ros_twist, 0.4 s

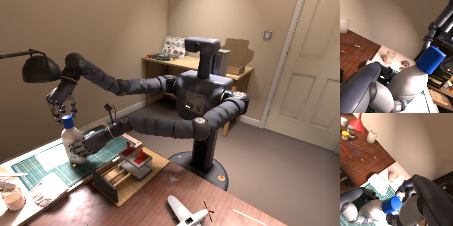R 727 -230 226, 1 0 -100, 96 27 1, 28, tips 15 17 124, 15 76 125, 6 44 74, -10 40 66, -21 39 59. L 720 -217 105, 36 -83 -42, -92 -39 0, 40, tips 16 -18 124, 21 -73 126, 4 -73 126, -12 -72 121, -28 -68 109. Base. Camera 995 459 593, -72 -52 -47, -60 80 4

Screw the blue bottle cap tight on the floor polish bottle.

right_twist: {linear: {x: 0.000, y: 0.000, z: 0.000}, angular: {x: 0.00, y: 0.00, z: 0.00}}
right_gripper: {position: 0.019}
right_thumb: {thumb_x: 0.000, thumb_y: 0.024, thumb_z: 0.000}
right_index: {index_x: 0.000, index_y: -0.020, index_z: 0.000}
right_middle: {middle_x: 0.000, middle_y: 0.000, middle_z: 0.000}
right_ring: {ring_x: 0.000, ring_y: 0.000, ring_z: 0.000}
right_little: {little_x: 0.000, little_y: 0.000, little_z: 0.000}
left_twist: {linear: {x: 0.000, y: 0.000, z: 0.000}, angular: {x: 0.00, y: 0.00, z: 0.00}}
left_gripper: {position: 0.025}
left_thumb: {thumb_x: 0.000, thumb_y: 0.000, thumb_z: 0.000}
left_index: {index_x: 0.000, index_y: 0.000, index_z: 0.000}
left_middle: {middle_x: 0.000, middle_y: 0.000, middle_z: 0.000}
left_ring: {ring_x: 0.000, ring_y: 0.000, ring_z: 0.000}
left_little: {little_x: 0.000, little_y: 0.000, little_z: 0.000}
cmd_vel: {linear: {x: 0.000, y: 0.000}, angular: {z: 0.000}}
